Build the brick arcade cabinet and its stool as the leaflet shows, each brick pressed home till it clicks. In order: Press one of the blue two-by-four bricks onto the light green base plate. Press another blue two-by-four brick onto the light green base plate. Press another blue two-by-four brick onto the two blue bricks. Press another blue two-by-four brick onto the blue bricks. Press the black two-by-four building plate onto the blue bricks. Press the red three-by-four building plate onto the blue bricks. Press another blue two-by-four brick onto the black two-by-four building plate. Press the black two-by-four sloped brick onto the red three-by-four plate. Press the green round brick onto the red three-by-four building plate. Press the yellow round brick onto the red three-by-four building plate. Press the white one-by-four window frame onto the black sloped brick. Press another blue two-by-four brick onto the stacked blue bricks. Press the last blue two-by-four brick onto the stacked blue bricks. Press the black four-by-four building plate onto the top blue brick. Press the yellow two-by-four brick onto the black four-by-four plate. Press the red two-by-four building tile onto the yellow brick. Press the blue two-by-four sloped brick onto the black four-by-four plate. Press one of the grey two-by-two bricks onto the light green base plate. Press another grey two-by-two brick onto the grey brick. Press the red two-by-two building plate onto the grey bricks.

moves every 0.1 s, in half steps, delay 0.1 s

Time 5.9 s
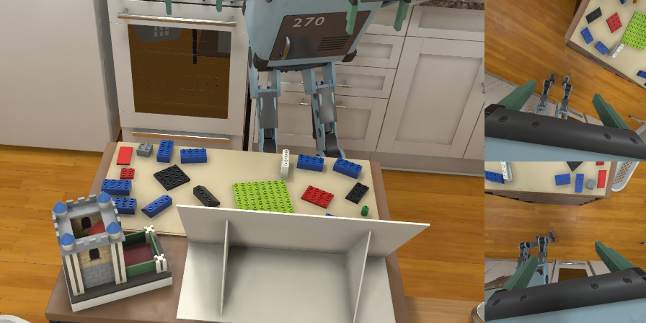C540 R482660575501600500402501478110e437624636 L588659560500600500403500477110e653618598

hold
B502498498
B506494493
B512487487
B518480481
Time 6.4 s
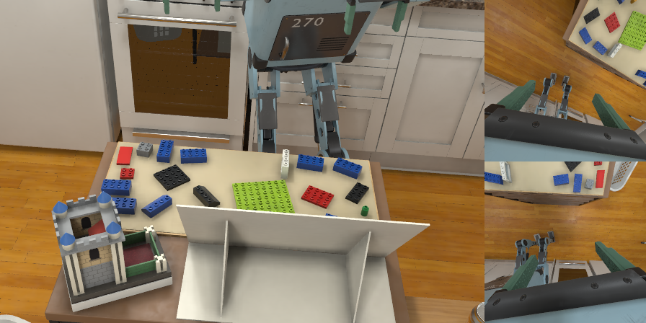C540 R479660574501600500402501480110e434624635 L584659557499600500402499479110e650618594

B523475475
B527471470
B530467467
B531465466
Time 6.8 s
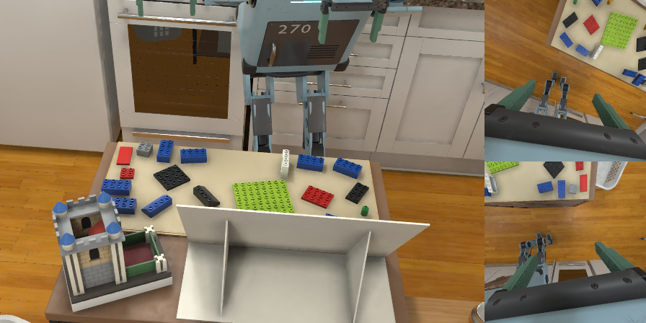C540 R461660568501600500401501488110e422624633 L565659542500600500401500488110e633618573

B532464465
B531465465
B529467467
B527470470
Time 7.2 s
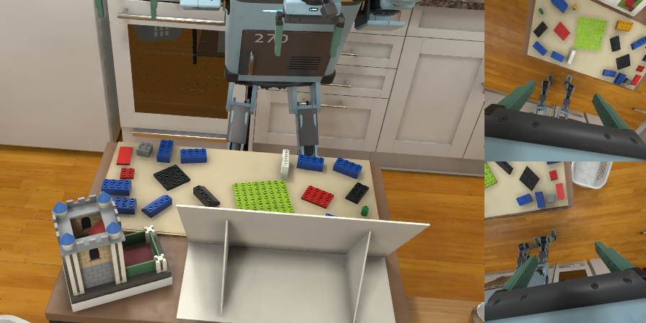C540 R438660563501600500400501499110e407624632 L539659526500600500400500498110e611618551

B523474474
B519479479
B513486485
B507492492
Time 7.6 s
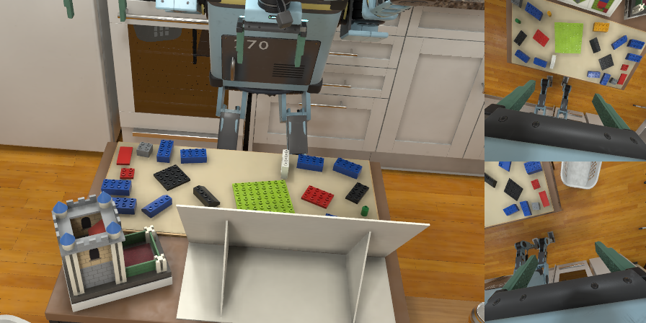C540 R423661562501600500400501506110e398624633 L521659518500600501400500505110e596618538

hold
hold
hold
hold
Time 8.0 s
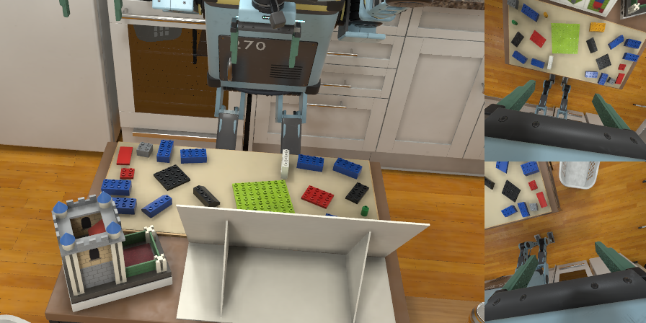C540 R424660562501600500400501506110e397624633 L522659518500600500400500505110e595618537

hold
hold
hold
E501500
E516502
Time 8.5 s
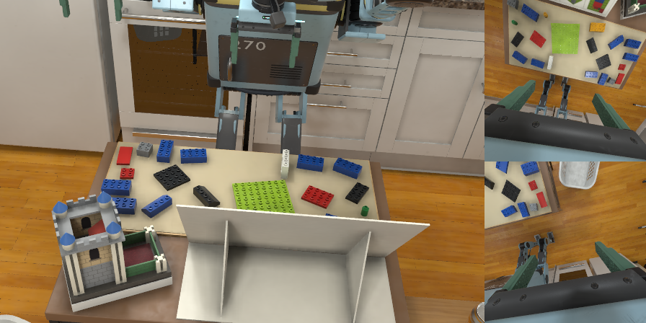C540 R424660562501600500400501506110e397624633 L522659518500600500400500505110e595618537

E544504
E578508
E607510
E623512
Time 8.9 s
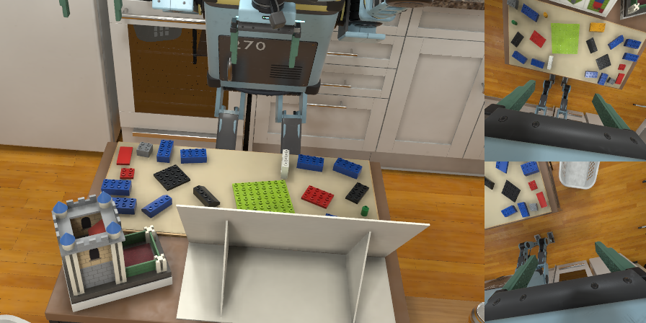C540 R424660562501600500400501506110e397624633 L522659518500600500400500505110e595618537

E621511
E602510
E568507
hold
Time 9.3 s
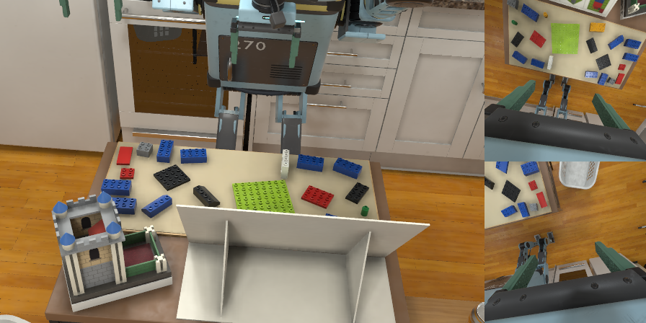C540 R424660562501600500400501506110e397624633 L522659518500600500400500505110e595618537

hold
hold
hold
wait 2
R500512500500500500466 L504508500500500500463
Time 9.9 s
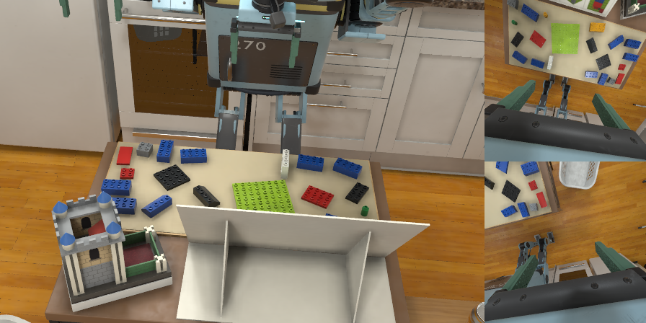C540 R424660562501600500400501506110e397624633 L522659518500600500400500505110e595618537

R500528500 L512520503
R498552498500498500500 L522538504500502500500
R496572496 L532554504500504500500
R496598496500496500500 L544574505500504500500
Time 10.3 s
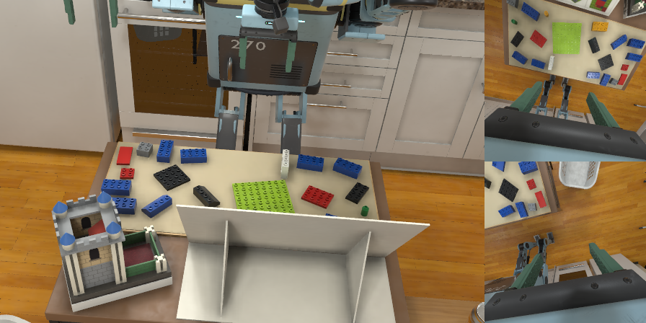C540 R424669562501600500400501505076e394630632 L525665519500600500400500506073e600622535

R496616496500496500500 L552590506500506500500e559534490
R498624494500494500500e488528495 L558598508500506500500
R500624494500494502500e491520489 L559598510500506500500
R513622487500494502500e482532465 L560600508500508500500
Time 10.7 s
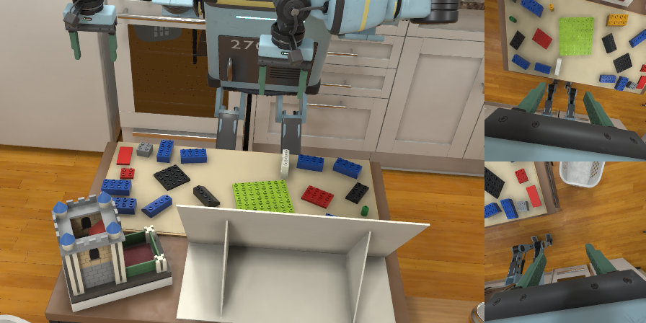C540 R423698561501600500400501501076e391637631 L538688521500600500401500511073e614630533

R528614478500494500500e474556440 L556598508500508500500
R538582473500496500500e470580434 L546578505
R546550471498496502500e475606430 L536560504502504500500
R548532469498496502500 L530550506500504500500
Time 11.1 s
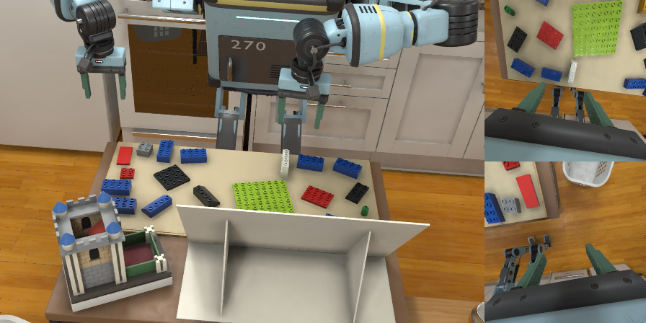C540 R430715556501600500400501497076e385655617 L547704522500600500401500515073e624639533

R552528468e502654416 L528550506
R563520464500498500500e521644403 L526546504500502500500
R571510459500496500500e533606394 L524540502
R581506453500494500500e544568385 L522536502500502500500
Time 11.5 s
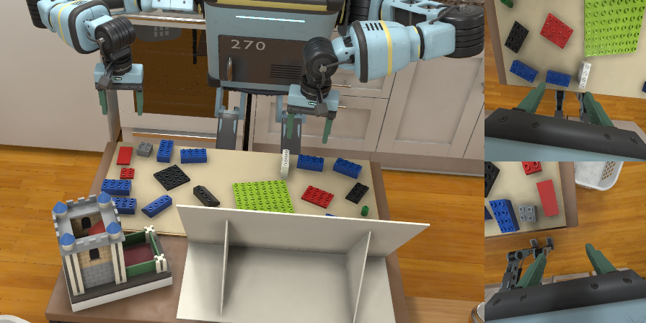C540 R443720549501600500400501495076e388683597 L553714523500600500401500517073e629645534

R596506446500494500500e555540373 L518530503
R608508441500494500500e563514368 L512520503
R610508439500496500500e567490374
R604506441500496500500e566472390
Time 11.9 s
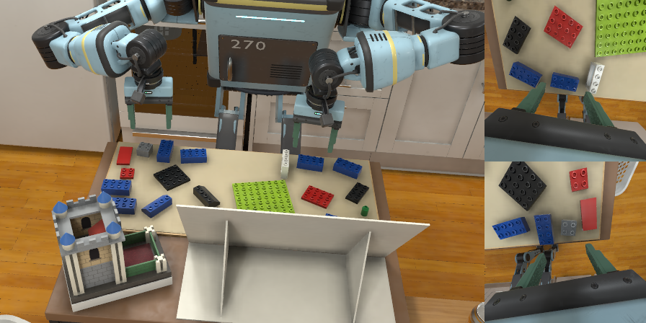C540 R467722535500600500400500490076e400688569 L557720523500600500402500518073e631647534

R590504450e560466414
R569502463498496498500e548470439
R546502475e531482464
R525502486e517488481 L500500500
